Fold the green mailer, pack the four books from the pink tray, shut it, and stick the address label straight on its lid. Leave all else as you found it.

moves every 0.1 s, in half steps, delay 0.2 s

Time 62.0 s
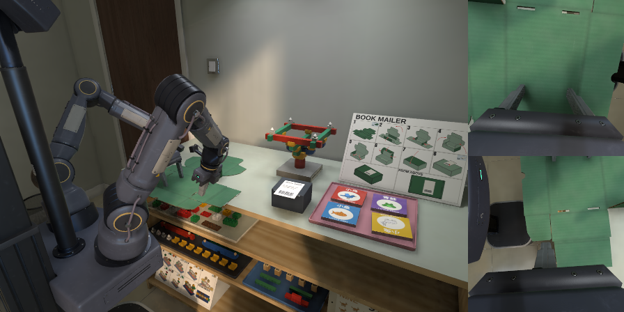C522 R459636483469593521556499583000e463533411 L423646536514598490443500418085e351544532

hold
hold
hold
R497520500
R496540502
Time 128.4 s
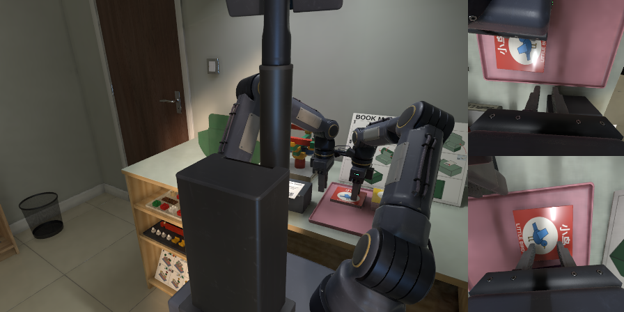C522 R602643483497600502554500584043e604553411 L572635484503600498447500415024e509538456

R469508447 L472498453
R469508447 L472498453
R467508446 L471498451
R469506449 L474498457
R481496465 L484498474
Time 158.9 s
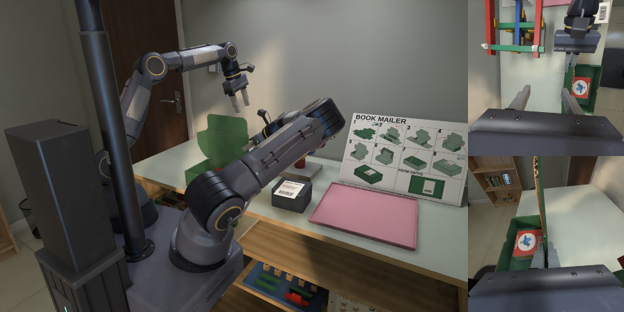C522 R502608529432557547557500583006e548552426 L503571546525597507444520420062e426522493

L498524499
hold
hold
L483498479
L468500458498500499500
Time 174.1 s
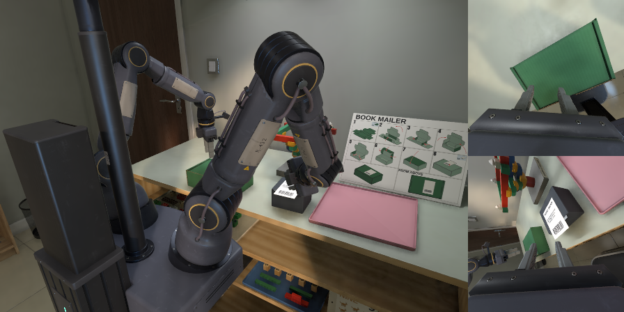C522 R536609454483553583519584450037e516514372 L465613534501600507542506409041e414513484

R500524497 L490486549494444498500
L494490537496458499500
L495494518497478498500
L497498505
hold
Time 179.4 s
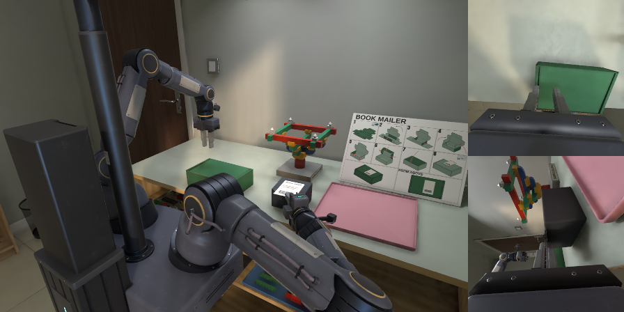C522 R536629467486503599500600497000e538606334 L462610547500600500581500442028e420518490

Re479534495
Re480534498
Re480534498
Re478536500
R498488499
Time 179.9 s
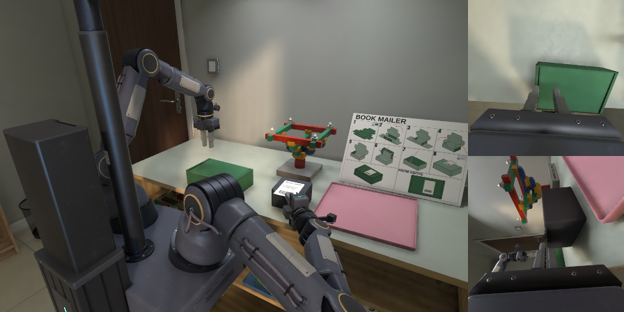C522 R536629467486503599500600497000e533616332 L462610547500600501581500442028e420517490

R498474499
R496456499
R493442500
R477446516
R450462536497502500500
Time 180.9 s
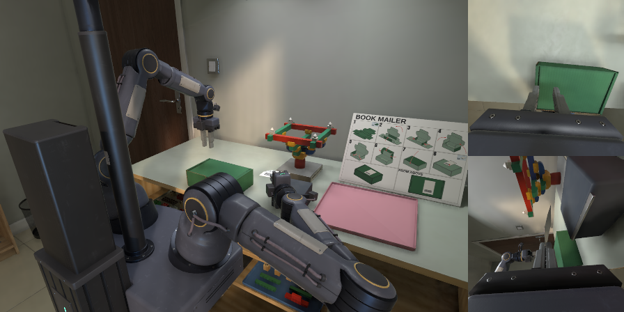C522 R522615478489506599498600493000e546606343 L462610547500600501581500442028e420518490

R416498558495504504500e550508656
R418498558495504504500e529516664
R416498561494504501500e511524673
R416498561494504501500
R417498557495504504500
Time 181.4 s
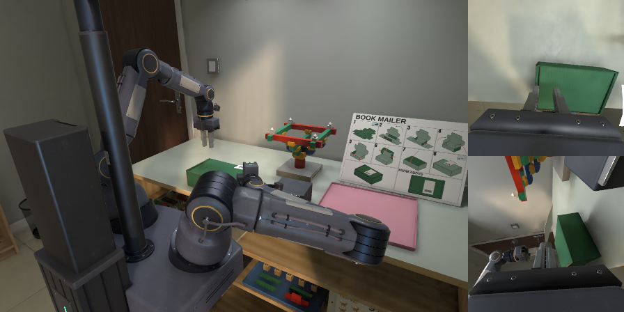C522 R500614494492510599495599490000e562607383 L462610547500600501581500442028e419518490

R417498557495504504500
R422500553496504502500
R441508539496502502500
R468520522495502504500e471522541
R489516505e489518509
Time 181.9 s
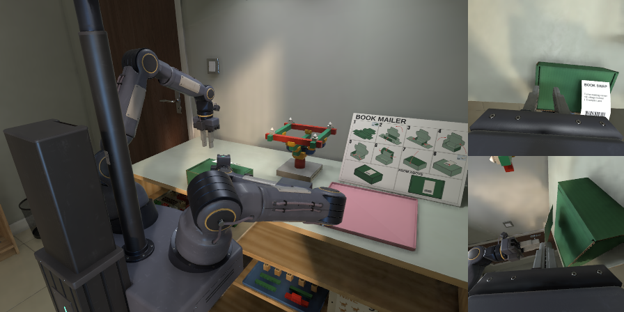C522 R476615511495515599492598485000e551614429 L462610547500600500581500442028e419517490

R496506499499500502500e497508500
R498500499
hold
hold
R500504497 L510504490
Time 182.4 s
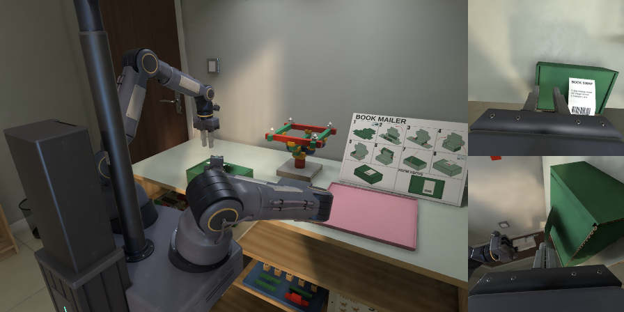C522 R473618513496517598490598483000e549616431 L462610547500600500581500442028e419517490

R500514497 L524510480
R500518497500498500500 L540520467
R500518497 L554526457
R500516497 L560530452
R497514498 L561532450498500499500
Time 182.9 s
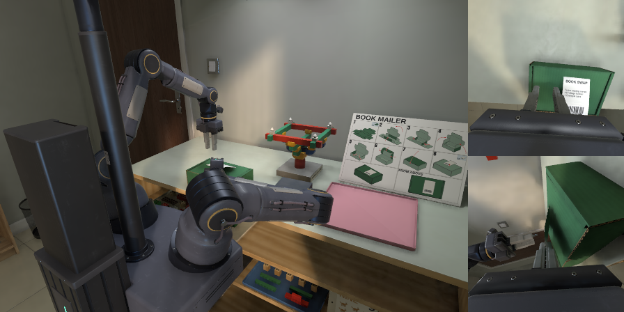C522 R473621513495517598490598482000e549618429 L469614542500600500581500442028e424519489

R497512498 L552536456
R498512496 L540540467
L523538482
R498502499 L507534493500500500500
L498522499
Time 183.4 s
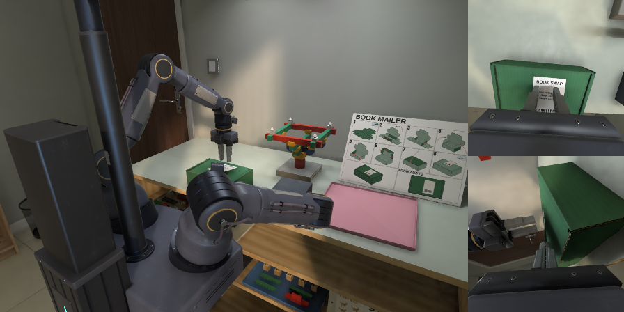C522 R473624513495517598490598482000e549620428 L482623532500600500581500442028e433522488

L498508499
hold
L498500499
hold
hold
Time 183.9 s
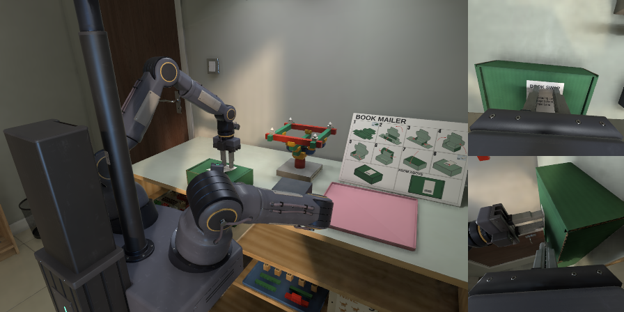C522 R473625513495517598490598482000e549620428 L484628531500600500581500442028e435524489

hold
L498500499
hold
hold
L498500499
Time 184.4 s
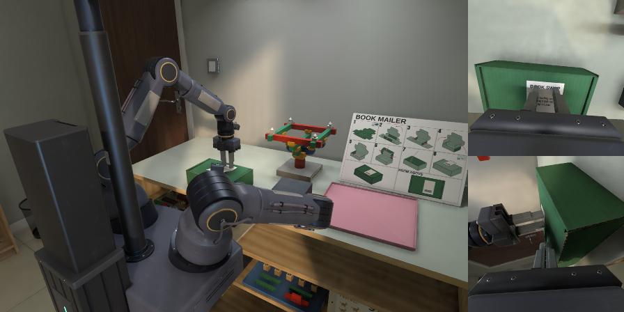C522 R473625513495517598490598482000e549620428 L484629531500600500581500442028e435524489

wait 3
L498502499
hold
hold
L498502499
hold
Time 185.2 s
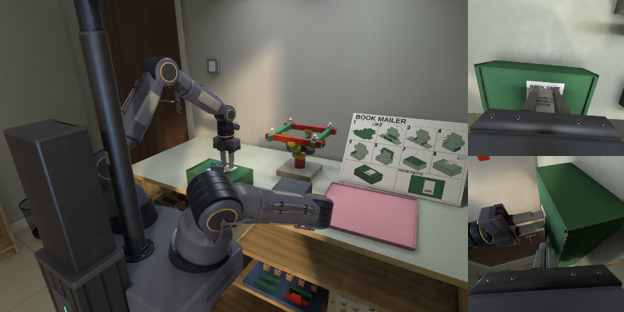C522 R473625513495517598490598482000e549620428 L484629531500600500581500442028e435524489

hold
R498494499500500500510
R498490499500500500513
R498490496
R497492493
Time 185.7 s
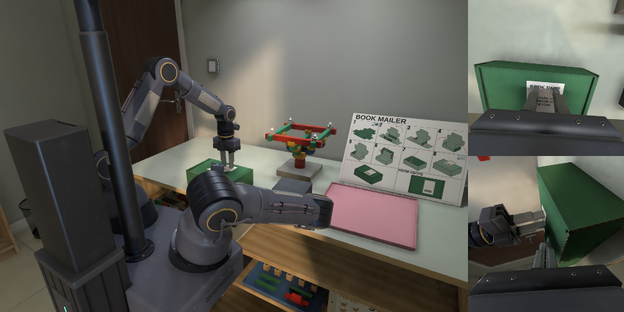C522 R473624513495517598489598482000e549620428 L484629531500600500581500442028e435524489

R499492480
R501492464
R502488448
R507484441501502498521e513504470
R532480454e529486447
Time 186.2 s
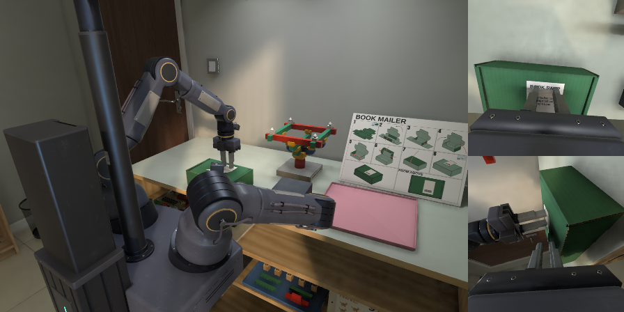C522 R473622507494517598490598482013e550619427 L484629531500600500581500442028e436524489

R559474471500500500532e547456418 L498500499
R578470476e552436395
R583468475498500499532e545430380
R580470476e530428380
R574472478500500500517
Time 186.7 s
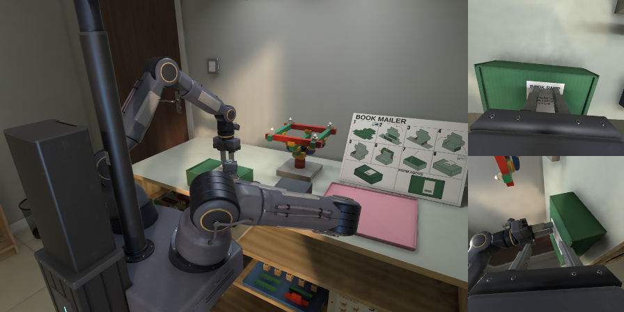C522 R488616497495517598490598482066e559611408 L484629531500600500581500442028e436524489

R554478482
R538484487
R518492495 L498498499
R503496500
R498498499
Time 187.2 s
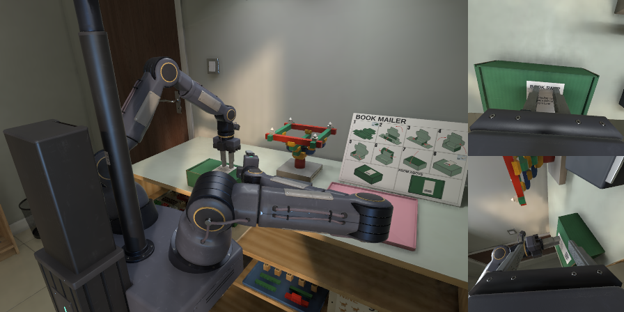C522 R504610492495518598490598482090e563595381 L484629531500600500581500442028e436524489

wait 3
L497498500
hold
hold
L498498499
hold
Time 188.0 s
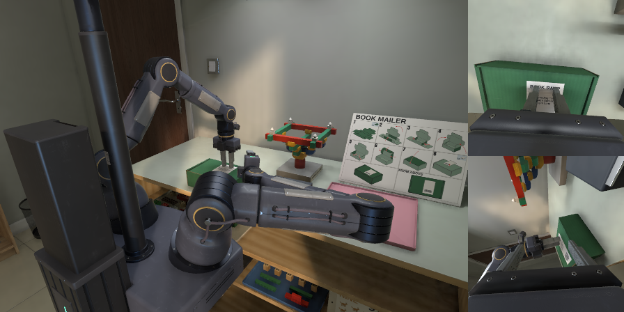C522 R504610492495517598490598482090e563595381 L484628531500600500581500442028e435524489

L497496498
L491492491
L485490480
L475494466
L470500459
L478506472
L490506490
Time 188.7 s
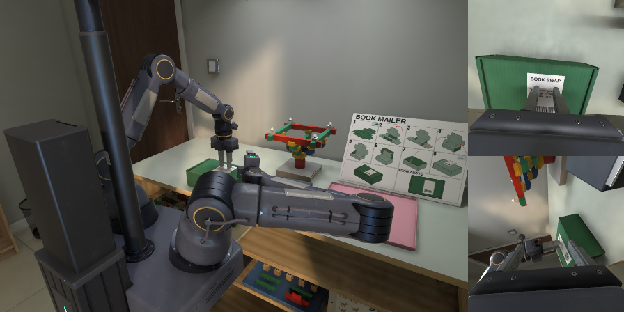C522 R504610492495517598490598482090e563595381 L481627527500600500581500442028e433521486

L498504499
L498502499
hold
hold
hold
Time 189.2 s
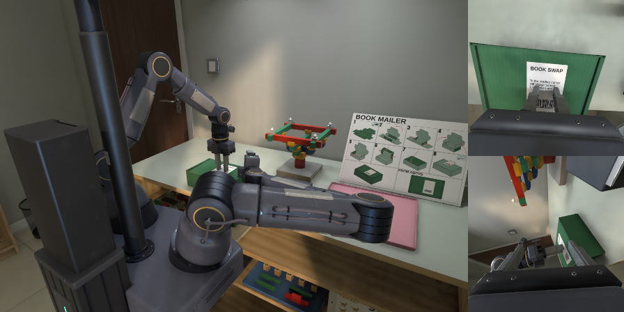C522 R504610492495517598490598482090e563595381 L478629523500600500581500442028e431520485

L498500499
hold
hold
hold
L497500500
hold
L498500499
hold
L498500499
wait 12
L498498499
hold
hold
hold
hold
L497496500
hold
hold
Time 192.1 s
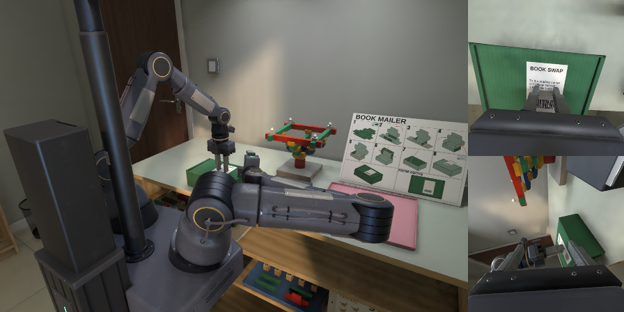C522 R504610492495517598490598482090e563595381 L478629523500600500581500442028e431520485

hold
L498498499
hold
L497496498
L491494489
L485492480
L474494467
L469500461
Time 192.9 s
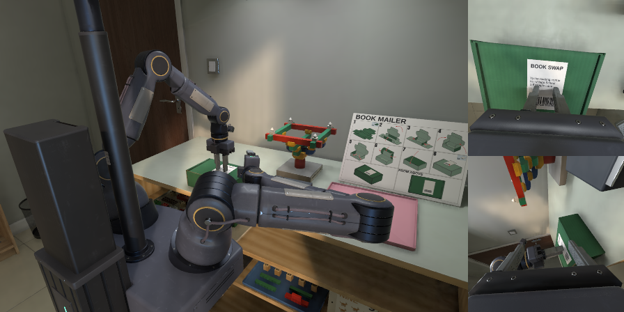C522 R504610492495517598490598482090e563595381 L477628521500600500581500442028e430518484

L478504472
L492506490
hold
L498502499
hold
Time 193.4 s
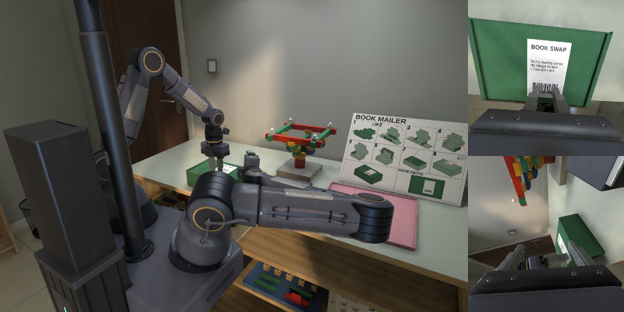C522 R504610492495517598490598482090e563595381 L473628515500600500581500442028e427516481

hold
L498500499
hold
hold
L497500500
hold
hold
L498500499
hold
hold
hold
L498500499
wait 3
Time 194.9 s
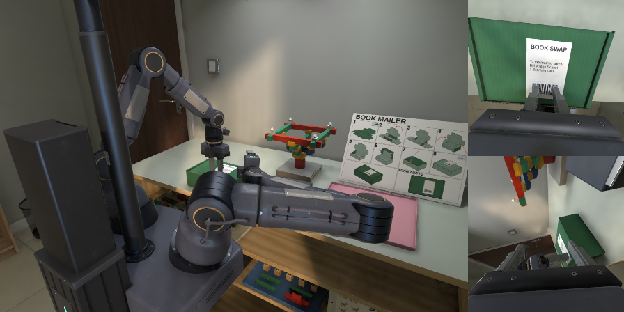C522 R504610492495517598490598482090e563595381 L473629515500600500581500442028e427516482

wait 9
L498498499
hold
hold
L497498500
hold
hold
L498496499
hold
hold
hold
hold
hold
hold
L497496498500500500507
L497486498
L497474500500500500524
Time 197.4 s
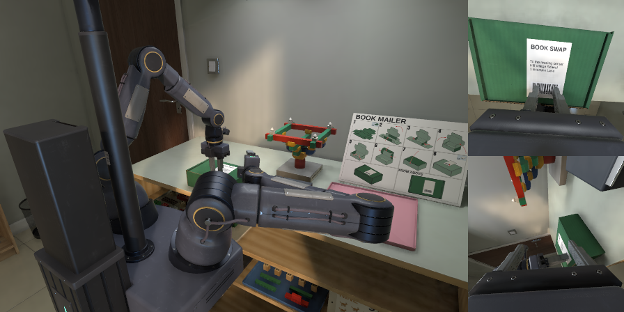C522 R504610492495517598490598482090e563595381 L473629515500600500581500442028e427516481

L495454504e481486485
L489438509500500500528e471480482
L472432522
L458434536500500500518
L451440542
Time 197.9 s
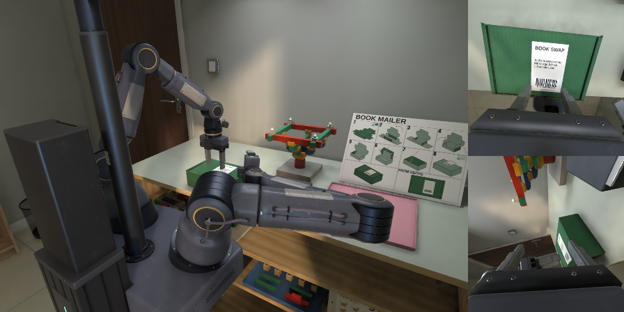C522 R504610492495517598490598482090e563595381 L471619516500600500581500442066e422513478

L454448538500500500507
L465460529
L476472520
L489486509
hold
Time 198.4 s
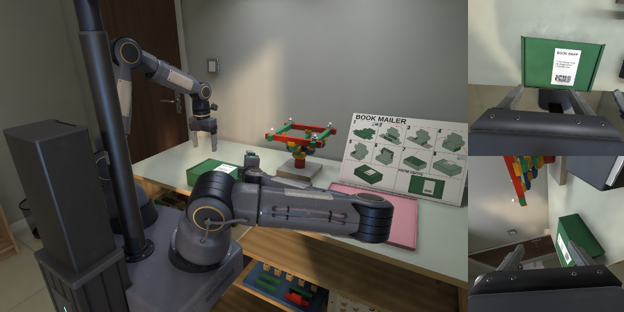C522 R504610492495517598490598482090e563595381 L461604526500600500581499442090e410509478

hold
hold
hold
hold
hold
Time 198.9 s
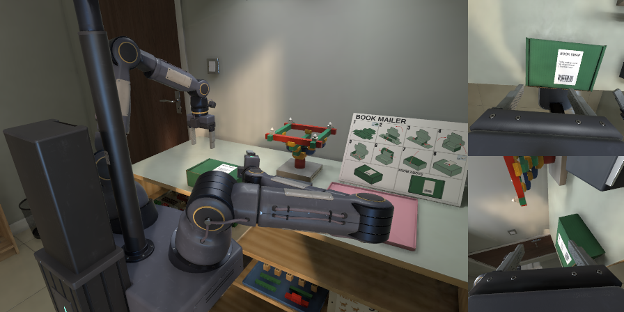C522 R504610492495517598490598482090e563595381 L459603528500600500581500442090e409509478

hold
hold
hold
hold
hold
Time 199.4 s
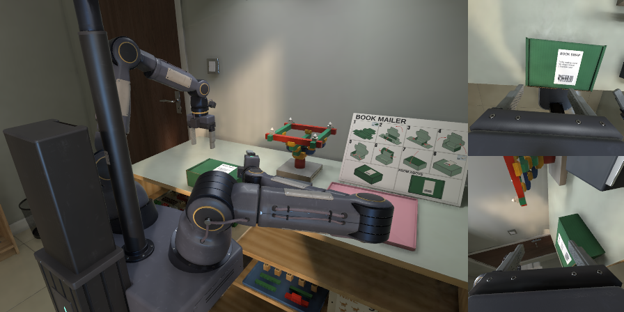C522 R504610492495517598490598482090e563595381 L459603527500600500581500442090e409509478

done
